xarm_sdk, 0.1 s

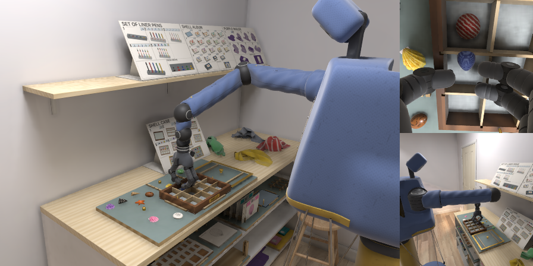R 719 -54 58, 1 0 -100, -99 12 0, 26, tips 0 -26 159, 15 23 160, -15 22 159. Base. Camera -80 1105 772, 50 -81 -30, -85 -53 3
arm.set_servo_cartesian([719.3, -53.8, 57.7, -179.7, 0.2, -96.9])
arm.set_gripper_position(145)
arm.move_thumb(0.0, -25.7, 159.0)
arm.move_index(15.2, 23.3, 159.9)
arm.move_middle(-15.2, 22.3, 159.4)
base.move(0.0, 0.0, 0.0)

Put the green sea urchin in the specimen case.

arm.set_gripper_position(226)
arm.move_thumb(0.0, -32.5, 159.0)
arm.move_index(15.2, 30.7, 159.9)
arm.move_middle(-15.2, 30.4, 159.4)
